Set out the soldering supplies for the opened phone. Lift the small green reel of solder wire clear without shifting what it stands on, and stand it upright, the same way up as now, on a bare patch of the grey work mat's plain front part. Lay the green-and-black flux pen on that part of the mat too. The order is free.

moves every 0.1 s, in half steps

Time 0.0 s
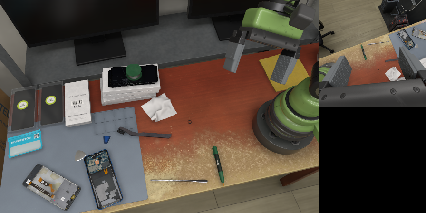C561 R544596319476570433404472506094

hold
R500516497
R500540494501498498492
R498572490500496494500
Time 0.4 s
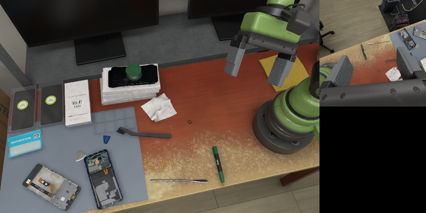C561 R544600319476571433404473505086

R498600485501492490491
R497618482501490487500
R499628480502488486491
R500632482503488484500
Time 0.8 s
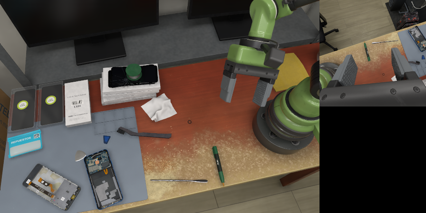C561 R543616316484572432402478500068

R500632482503488484491
R500632482503488484500
R499632480503488484491
R500632479505486486500
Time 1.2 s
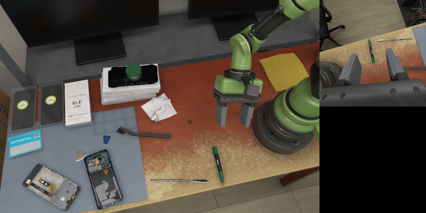C561 R543639313496573432401488493050

R501632477506486484494
R501630477506488484500
R501630474505488486500
R503618476505490488500
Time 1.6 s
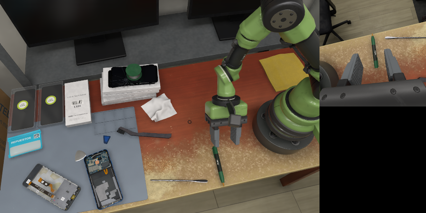C561 R543660309508575434401497485044

R503602476
R502572483502496494500
R501542490
R500518497
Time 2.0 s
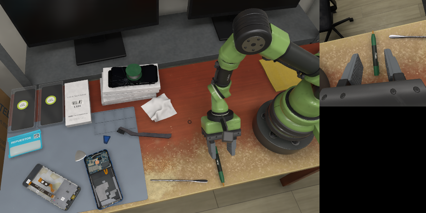C561 R543671306512575435402500482044

hold
hold
hold
R502520486500504500496
R504542474500506500494
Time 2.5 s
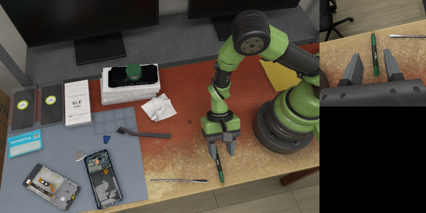C561 R543672306512575435401500483040

R505556464500506500500
R506558466
R504546471
R504534480
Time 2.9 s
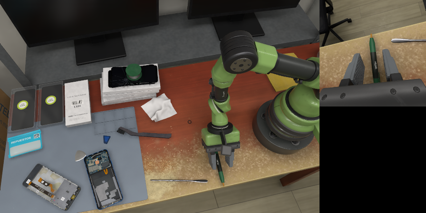C561 R544681300510575435401501485038

hold
hold
hold
R500500500500502500462
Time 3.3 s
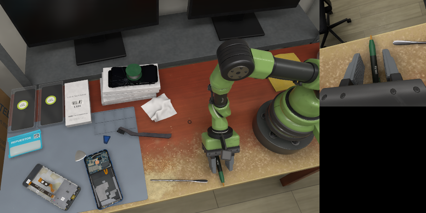C561 R544683299510575435401500485038

hold
R500500500
hold
R498498499
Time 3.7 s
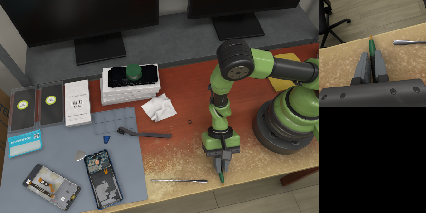C561 R544683299509575435401500486011

R497480500
R493462499
R480450498
R470452498
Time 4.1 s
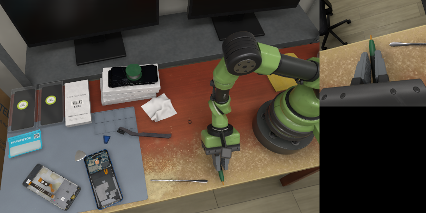C561 R543678299509575435401500486011

R473466497
R483480498500500503500
hold
hold
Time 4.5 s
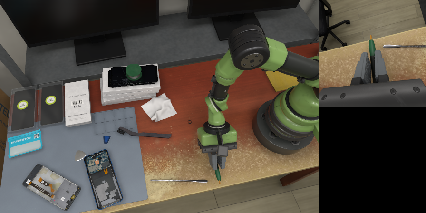C561 R540674298509576435401499486011

R500500500500500500500
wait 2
R471496496499500502500
R439492494499502504500
R400488489498506509500
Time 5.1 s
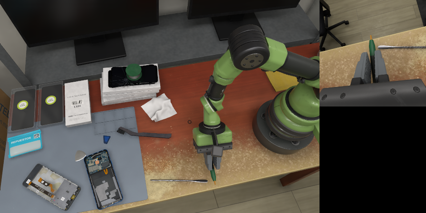C561 R535674298508575435401498486011

R375484488499510513500
R359484488500512516500
R352486487500512518500
R347492486498514520500
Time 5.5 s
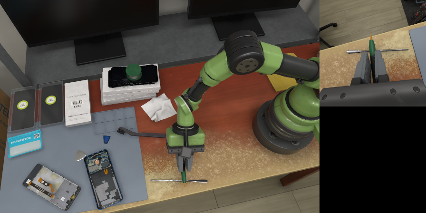C561 R513672296498575434401491492011

R347496486498514520500
R352502487498514520500
R359510488498512517500
R379524489498510514500
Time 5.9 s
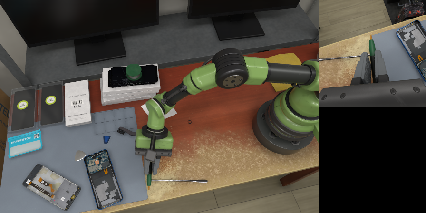C561 R490672294487574434402481498011

R403536492499508510500
R436546494
R461550495
R481544497500502503500
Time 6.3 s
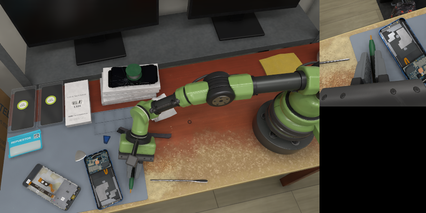C561 R479679293483574434402478501011

R493532499500502503510
R497520500502500501508
hold
R500504500500500500500
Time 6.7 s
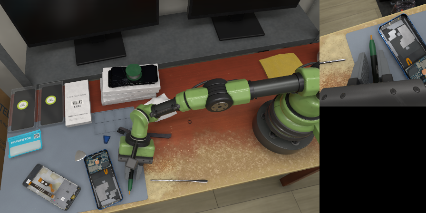C561 R479683293482574435403478501019

hold
hold
hold
hold
R499476513
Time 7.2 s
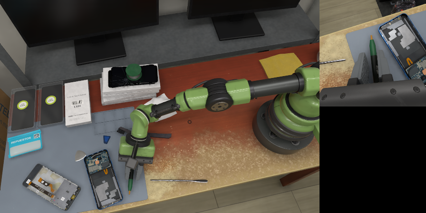C561 R479683293482574435403478502019

R500452527500502500504
R502424552498508499500
R506412572495518496510
R507410589492530493500
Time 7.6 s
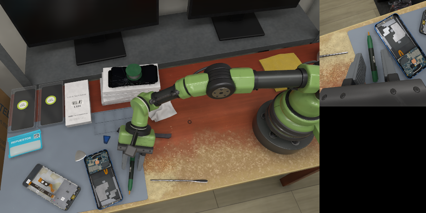C561 R479673299480573435403478505033

R509416596491538492511
R509424601489544491500
R511432606488546492510
R513438610488548492500
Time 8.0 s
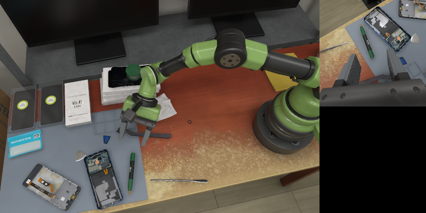C561 R480660315469571436405483528054

R513446613487548494511
R513452615487546494500
R513460621486546495510
R514468624487546497500
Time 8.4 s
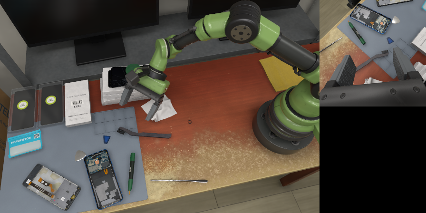C561 R482652333455567441415489552075

R514476627487548497511
R512484628486548498500
R510490631486548498507
R506494633486546501500
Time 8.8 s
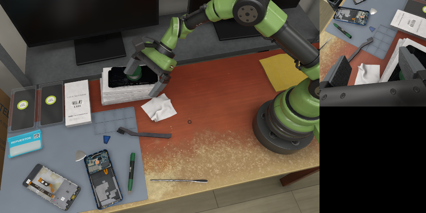C561 R485649353442564450432495573093

R503498630487544499500
R499500619490534502500
R498504602494524500500
R497504570
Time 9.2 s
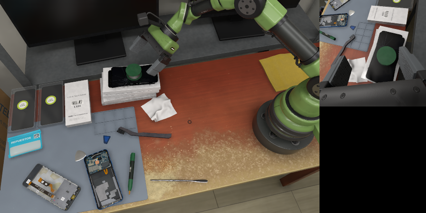C561 R485649373432560458448500585093

hold
hold
hold
hold
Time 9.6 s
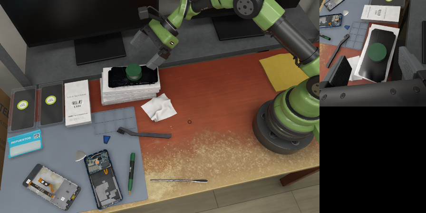C561 R485649377431560460450500586093

hold
R487516497
R474534490
R459556486
R453566480
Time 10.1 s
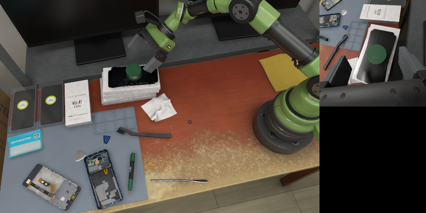C561 R482653376431560460450500586093

R456562480
R465550482
R474534488
R483524493
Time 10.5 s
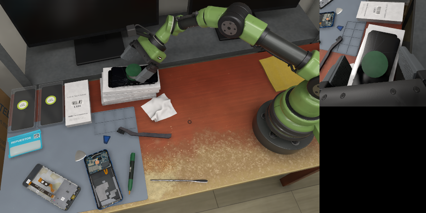C561 R475662373431560460450500586093

hold
R495506496
hold
R498500499500500500460
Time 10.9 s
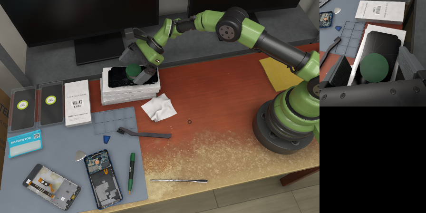C561 R474664373431560460450500586093

R500500500500500500460
R500500500500500500460
R500500500500500500460
R500500500500500500460
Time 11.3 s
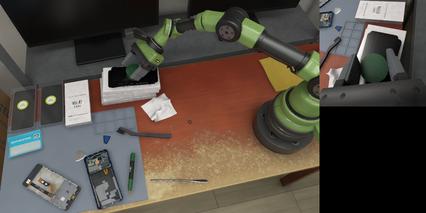C561 R474664373431560460450500587051

R500500500500500500490
R500498500500500500490
R500480500500500500490
R500462497
R499444492
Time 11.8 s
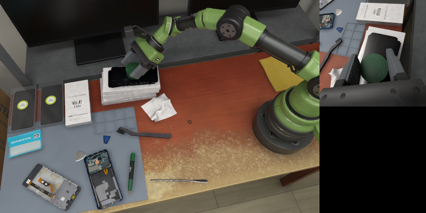C561 R474660373431560460450500587051

R499440486
R498454487
hold
hold
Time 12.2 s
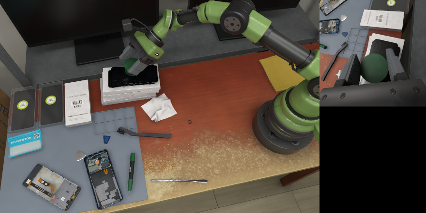C561 R474654371431561460450500587051

hold
R500498500499502502500
hold
hold
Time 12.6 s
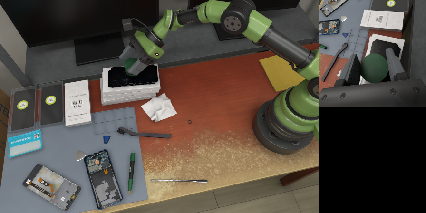C561 R474653371431560460450500587051

R500498500500500500500
hold
hold
R495502472500502500500
R491504441500504500500
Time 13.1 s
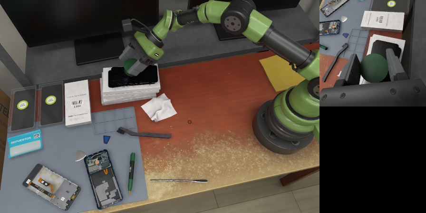C561 R473653369430560461451500587051

R484506403500506500500
R482510381500510500500
R480518368500512500500
R480526362500514500500
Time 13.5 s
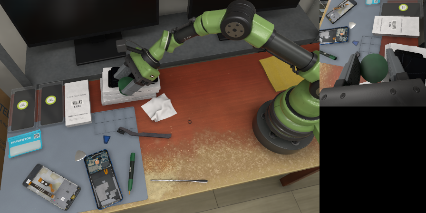C561 R470655351428560464456500590051

R481536364501514498500
R482544367501516498500
R483554371498516499500
R484564376498514499500
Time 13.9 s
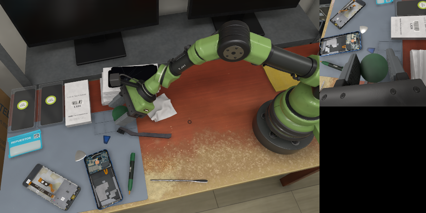C561 R467662329426560471463500593051

R484578388498512499500
R487586403500510500500
R490582433500508500500
R495570461
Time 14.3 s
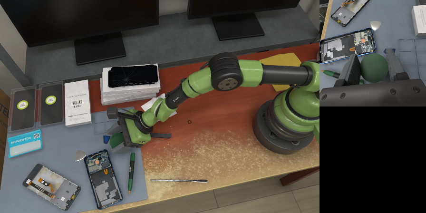C561 R465675315425561475468500595051

R497550482
R498534493499500502521
hold
R500510500
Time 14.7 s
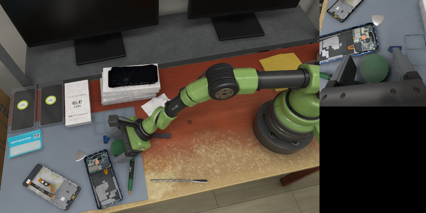C561 R464681313424560475468500595072

hold
hold
hold
hold
R506478502
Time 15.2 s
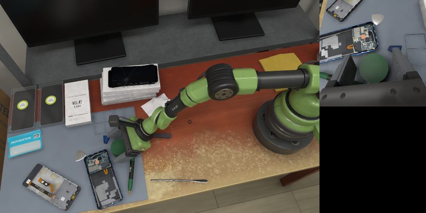C561 R464681313424560475468500595072

R514454505500500500507
R527426508
R539408513500500500510
R548400515
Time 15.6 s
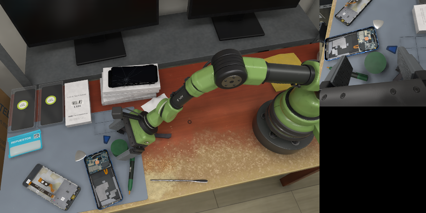C561 R468672314424560475468500595089

R554400518500502500505
R549412517
R541430514
R526456510
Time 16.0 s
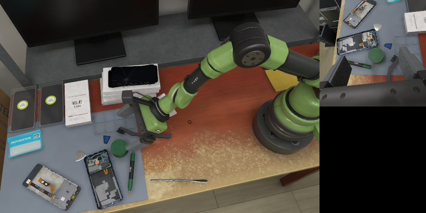C561 R476656317424560475469500595094

R514478505
hold
hold
hold
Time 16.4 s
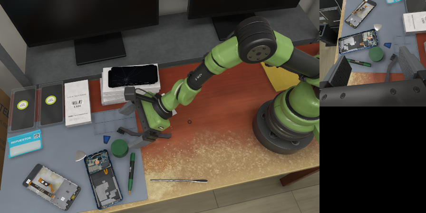C561 R477654318424560475469500595094

hold
hold
hold
hold
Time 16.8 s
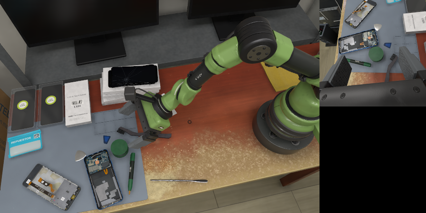C561 R477654318424560475469500595094

hold
hold
hold
hold
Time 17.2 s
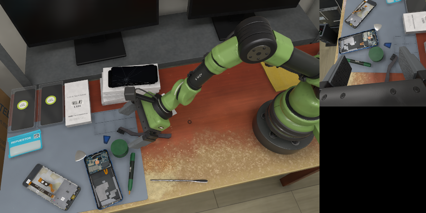C561 R477654318424560475469500595094

done
